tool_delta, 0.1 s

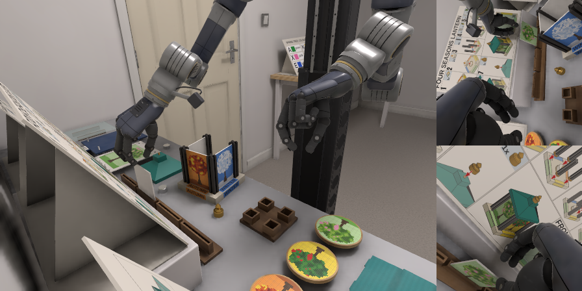R -206 278 563, -20 96 21, -73 0 -68, 22, tips 15 28 124, 24 65 126, 6 65 125, -10 41 65, -21 39 60. L 142 219 453, -19 89 -43, 98 13 -16, 17, tips 15 -31 124, 24 -63 125, 6 -63 125, -10 -40 66, -22 -40 59. Base. Camera 1204, -3 42 91, 100 6 0

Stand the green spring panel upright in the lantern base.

R500500500500500500499t500500500i500500500m500500500l500500499 L500500500500500500505t500505502i500493502m500503498r500500500l500500500 B500500500
